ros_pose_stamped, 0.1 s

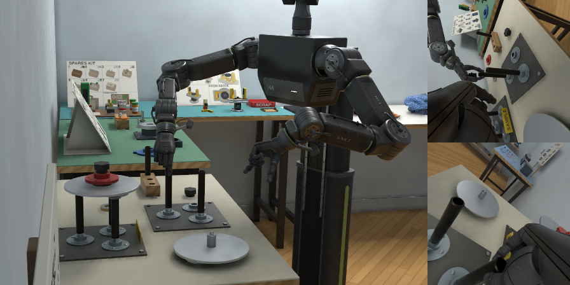R 570 -27 154, 0 0 -100, 57 82 0, 8, tips 14 25 105, 14 54 106, 6 38 58, -8 34 52, -18 34 47. L 481 285 201, 57 0 -82, 0 100 0, 61, tips 13 11 103, 13 -89 104, 5 -37 63, -8 -34 56, -18 -33 50. Base. Camera 1575 1510 649, -59 -78 -21, -80 60 2
right_pose: {position: {x: 0.5701, y: -0.0272, z: 0.1537}, orientation: {x: -0.300, y: -0.954, z: 0.001, w: 0.001}}
right_gripper: {position: 0.0079}
right_thumb: {thumb_x: 0.0137, thumb_y: 0.0253, thumb_z: 0.1049}
right_index: {index_x: 0.0144, index_y: 0.0537, index_z: 0.1056}
right_middle: {middle_x: 0.0056, middle_y: 0.0379, middle_z: 0.0584}
right_ring: {ring_x: -0.0084, ring_y: 0.0341, ring_z: 0.0519}
right_little: {little_x: -0.0176, little_y: 0.0341, little_z: 0.0469}
left_pose: {position: {x: 0.4813, y: 0.2852, z: 0.2012}, orientation: {x: 0.001, y: 0.953, z: 0.001, w: 0.301}}
left_gripper: {position: 0.0608}
left_thumb: {thumb_x: 0.0127, thumb_y: 0.0106, thumb_z: 0.1032}
left_index: {index_x: 0.0126, index_y: -0.0888, index_z: 0.1038}
left_middle: {middle_x: 0.0048, middle_y: -0.0368, middle_z: 0.0627}
left_ring: {ring_x: -0.0084, ring_y: -0.0337, ring_z: 0.0558}
left_little: {little_x: -0.0183, little_y: -0.0327, little_z: 0.0503}
base: {forward: 0.0000, left: 0.0000, turn_left: 0.000}

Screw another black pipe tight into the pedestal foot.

right_pose: {position: {x: 0.5700, y: -0.0278, z: 0.1538}, orientation: {x: -0.300, y: -0.954, z: 0.001, w: 0.001}}
right_gripper: {position: 0.0084}
right_thumb: {thumb_x: 0.0161, thumb_y: 0.0238, thumb_z: 0.1044}
right_index: {index_x: 0.0121, index_y: 0.0562, index_z: 0.1052}
right_middle: {middle_x: 0.0056, middle_y: 0.0379, middle_z: 0.0577}
right_ring: {ring_x: -0.0085, ring_y: 0.0340, ring_z: 0.0518}
right_little: {little_x: -0.0172, little_y: 0.0341, little_z: 0.0470}
left_pose: {position: {x: 0.4814, y: 0.2850, z: 0.2013}, orientation: {x: 0.001, y: 0.954, z: 0.001, w: 0.301}}
left_gripper: {position: 0.0613}
left_thumb: {thumb_x: 0.0126, thumb_y: 0.0103, thumb_z: 0.1033}
left_index: {index_x: 0.0130, index_y: -0.0890, index_z: 0.1042}
left_middle: {middle_x: 0.0048, middle_y: -0.0367, middle_z: 0.0626}
left_ring: {ring_x: -0.0090, ring_y: -0.0339, ring_z: 0.0558}
left_little: {little_x: -0.0181, little_y: -0.0325, little_z: 0.0507}
base: {forward: 0.0000, left: -0.0001, turn_left: 0.000}
